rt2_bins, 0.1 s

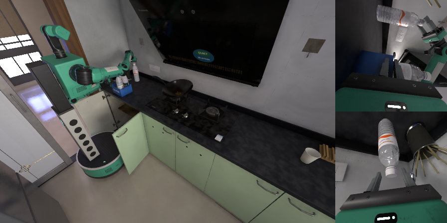R 839 148 1045, 51 35 -79, -56 83 0, 58. L 567 164 898, 79 -61 0, 0 0 100, 14. Base. Camera -283 -1352 1687, 59 51 -63, 63 -78 -3

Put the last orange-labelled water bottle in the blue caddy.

0 128 128 128 128 128 128 120 128 128 128 128 128 128 255 128 128 128
